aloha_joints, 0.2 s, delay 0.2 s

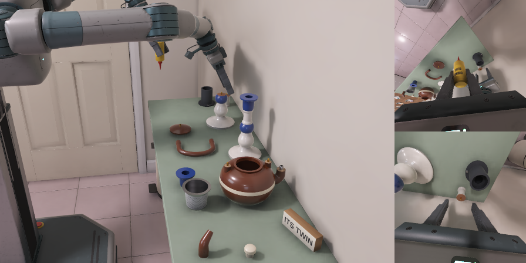R joints 94 4 -108 70 -105 65 -107, 781 45 78, 42 0 -91, -1 100 0, 71. L joints 109 37 -98 134 -105 68 -112, 529 60 229, 41 -29 -86, 57 82 0, 33. Torso joints 767. Base. Camera 419 -1376 649, 15 87 -47, 99 -16 1
[1.898, 0.640, -1.713, 2.336, -1.836, 1.195, -1.959, 0.26, 1.640, 0.065, -1.892, 1.229, -1.828, 1.137, -1.875, 0.55, 0.767, 0.000, 0.000, 0.000]

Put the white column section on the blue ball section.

[1.898, 0.640, -1.713, 2.335, -1.835, 1.195, -1.960, 0.22, 1.604, 0.059, -1.909, 1.216, -1.856, 1.108, -1.863, 0.55, 0.767, 0.000, 0.000, 0.000]
